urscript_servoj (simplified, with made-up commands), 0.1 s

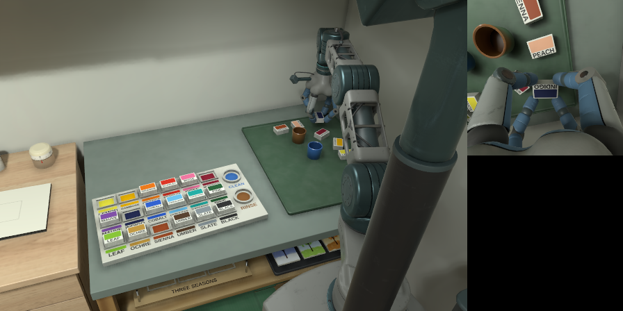R joints 32 -10 55 43 3 82 41, 687 -288 56, 0 -1 -100, 41 -91 1, 42, tips 0 -30 157, 31 0 157, 0 31 157, -31 0 157. Torso joints 529. Base. Camera -250 427 774, 72 -31 -62, -39 -92 0
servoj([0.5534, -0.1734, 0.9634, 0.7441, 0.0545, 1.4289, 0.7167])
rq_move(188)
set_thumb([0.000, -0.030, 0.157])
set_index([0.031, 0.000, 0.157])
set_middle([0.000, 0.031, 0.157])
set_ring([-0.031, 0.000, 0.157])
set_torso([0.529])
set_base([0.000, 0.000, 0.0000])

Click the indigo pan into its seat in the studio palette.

servoj([0.6263, -0.3339, 0.8176, 0.9500, 0.0287, 1.3731, 0.6937])
rq_move(212)
set_thumb([0.000, -0.018, 0.152])
set_index([0.014, 0.000, 0.150])
set_middle([0.000, 0.013, 0.150])
set_ring([-0.013, 0.000, 0.149])
set_base([0.000, 0.000, 0.0003])
